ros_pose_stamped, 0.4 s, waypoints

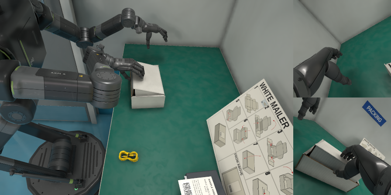R 464 64 909, 45 -2 -89, 89 -4 45, 50, tips 15 15 124, 21 80 125, 4 80 125, -13 81 122, -28 83 109. L 611 299 944, 30 6 -95, -94 -17 -31, 92, tips 15 7 124, 21 -100 125, 4 -100 125, -13 -100 122, -28 -100 105. Base. Camera 396 -690 1533, 12 69 -71, 99 -13 4
right_pose: {position: {x: 0.4644, y: 0.0638, z: 0.9086}, orientation: {x: 0.701, y: 0.673, z: 0.163, w: 0.168}}
right_gripper: {position: 0.0505}
right_thumb: {thumb_x: 0.0149, thumb_y: 0.0147, thumb_z: 0.1244}
right_index: {index_x: 0.0210, index_y: 0.0799, index_z: 0.1254}
right_middle: {middle_x: 0.0037, middle_y: 0.0804, middle_z: 0.1251}
right_ring: {ring_x: -0.0126, ring_y: 0.0810, ring_z: 0.1220}
right_little: {little_x: -0.0276, little_y: 0.0831, little_z: 0.1094}
left_pose: {position: {x: 0.6109, y: 0.2986, z: 0.9441}, orientation: {x: -0.757, y: 0.634, z: -0.098, w: 0.120}}
left_gripper: {position: 0.0918}
left_thumb: {thumb_x: 0.0147, thumb_y: 0.0067, thumb_z: 0.1242}
left_index: {index_x: 0.0209, index_y: -0.1002, index_z: 0.1252}
left_middle: {middle_x: 0.0042, middle_y: -0.1000, middle_z: 0.1251}
left_ring: {ring_x: -0.0125, ring_y: -0.1004, ring_z: 0.1218}
left_little: {little_x: -0.0283, little_y: -0.0998, little_z: 0.1048}
base: {forward: 0.0000, left: 0.0000, turn_left: 0.000}

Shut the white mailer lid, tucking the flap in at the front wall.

right_pose: {position: {x: 0.4576, y: 0.0653, z: 0.9024}, orientation: {x: 0.720, y: 0.691, z: 0.049, w: 0.052}}
right_gripper: {position: 0.0508}
right_thumb: {thumb_x: 0.0148, thumb_y: 0.0133, thumb_z: 0.1244}
right_index: {index_x: 0.0211, index_y: 0.0791, index_z: 0.1254}
right_middle: {middle_x: 0.0039, middle_y: 0.0791, middle_z: 0.1249}
right_ring: {ring_x: -0.0127, ring_y: 0.0813, ring_z: 0.1219}
right_little: {little_x: -0.0277, little_y: 0.0831, little_z: 0.1094}
left_pose: {position: {x: 0.6107, y: 0.2985, z: 0.9440}, orientation: {x: -0.757, y: 0.634, z: -0.098, w: 0.120}}
left_index: {index_x: 0.0209, index_y: -0.0997, index_z: 0.1248}
left_middle: {middle_x: 0.0041, middle_y: -0.1009, middle_z: 0.1249}
left_ring: {ring_x: -0.0125, ring_y: -0.1005, ring_z: 0.1217}
left_little: {little_x: -0.0278, little_y: -0.0994, little_z: 0.1050}
base: {forward: 0.0002, left: 0.0000, turn_left: 0.000}
